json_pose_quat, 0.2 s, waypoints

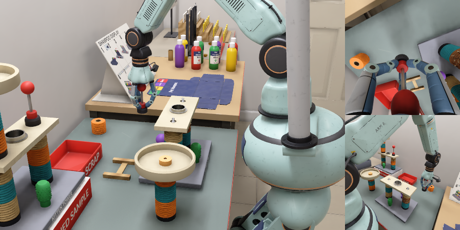R 476 -102 149, -1 0 -100, -72 69 0, 21, tips 0 -18 146, 16 9 147, -16 10 147. Base. Camera -96 1153 706, 31 -86 -40, -94 -34 0
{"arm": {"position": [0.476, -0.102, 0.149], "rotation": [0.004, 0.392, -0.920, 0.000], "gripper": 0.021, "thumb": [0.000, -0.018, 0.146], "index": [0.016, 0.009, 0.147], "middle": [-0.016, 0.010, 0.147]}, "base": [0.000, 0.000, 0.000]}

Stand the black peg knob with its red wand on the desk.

{"arm": {"position": [0.480, -0.103, 0.105], "rotation": [0.003, 0.388, -0.922, 0.004], "gripper": 0.007, "thumb": [0.000, -0.012, 0.143], "index": [0.008, 0.005, 0.143], "middle": [-0.007, 0.004, 0.142]}}
